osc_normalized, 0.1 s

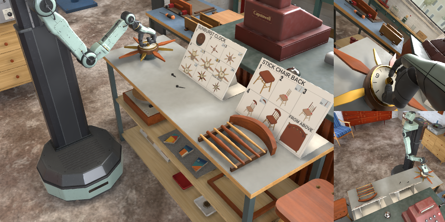R 38 603 76, 0 2 -100, 5 100 2, 13, tips 21 34 129, 26 78 131, 8 54 84, -14 51 74. Base. Camera 1886 -412 1105, -69 42 -60, 55 83 -5

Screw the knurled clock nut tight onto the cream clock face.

[0.000, 0.000, 0.000, 0.000, 0.000, 0.000, 0.85, -0.012, 0.008, 0.001, 0.013, -0.009, 0.001, 0.000, 0.000, 0.000, 0.000, 0.000, 0.000, 0.000, 0.000, 0.000]
